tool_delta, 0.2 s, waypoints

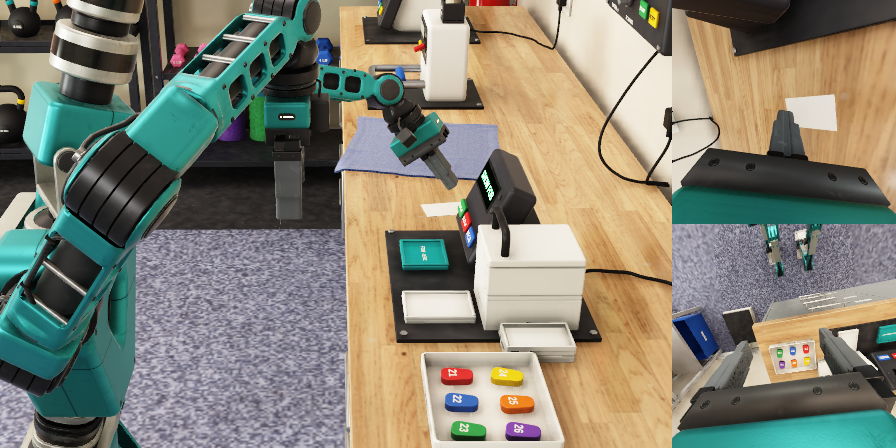R -54 467 1061, 0 100 0, 0 0 100, 94. L 210 723 1682, 60 79 -13, -76 61 22, 0. Camera 783, 0 43 90, 100 0 0

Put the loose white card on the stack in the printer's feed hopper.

R500500500 L491503521506495490501
